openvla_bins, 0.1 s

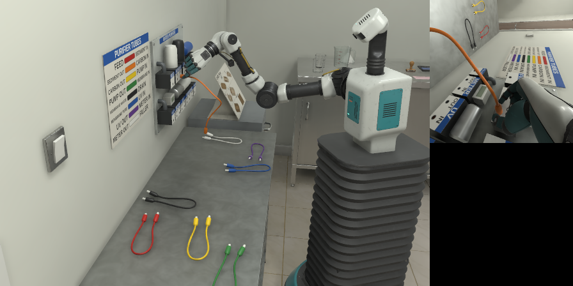R -126 -294 1866, -76 53 39, -19 39 -90, 13, tips 16 28 123, 16 66 124, 7 44 65, -10 42 58, -22 41 52. Base. Camera 1668, 0 -92 -40

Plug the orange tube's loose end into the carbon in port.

141 121 127 126 130 127 44 128 128 128 128 127 128 128 128 130 128 128 130 128 127 129 128 128 128
